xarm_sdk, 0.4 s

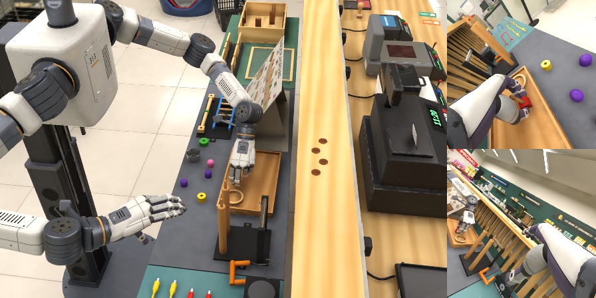R 399 -421 1112, 49 42 -77, 59 49 64, 96, tips 15 -12 123, 21 106 124, 4 106 125, -13 107 122, -28 104 102. L 515 28 844, -3 -1 -100, 5 100 -1, 24, tips 15 -28 124, 24 -67 125, 6 -67 125, -10 -42 56, -22 -42 51. Camera 659 -1074 1887, -13 76 -64, 99 15 -2
right.set_servo_cartesian([398.7, -420.6, 1112.4, 140.1, -0.3, 130.1])
right.set_gripper_position(850)
right.move_thumb(15.0, -12.1, 123.1)
right.move_index(21.1, 105.7, 124.2)
right.move_middle(4.0, 106.3, 125.3)
right.move_ring(-12.5, 106.7, 121.6)
right.move_little(-28.1, 104.4, 102.2)
left.set_servo_cartesian([515.0, 28.0, 843.5, -179.2, -1.8, 177.3])
left.set_gripper_position(211)
left.move_thumb(14.8, -28.2, 124.2)
left.move_index(24.1, -67.1, 125.1)
left.move_middle(6.4, -67.0, 125.2)
left.move_ring(-9.8, -41.5, 56.2)
left.move_little(-21.7, -41.6, 50.9)

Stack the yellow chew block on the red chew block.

right.set_servo_cartesian([398.9, -420.6, 1112.4, 140.1, -0.3, 130.1])
right.move_thumb(14.9, -12.0, 123.1)
left.set_servo_cartesian([515.2, 28.1, 843.8, -179.2, -1.7, 177.3])
left.set_gripper_position(302)
left.move_thumb(14.8, -22.1, 124.2)
left.move_index(24.2, -71.6, 125.1)
left.move_middle(6.5, -71.5, 125.2)
left.move_ring(-9.8, -40.5, 63.7)
left.move_little(-21.3, -39.4, 57.1)
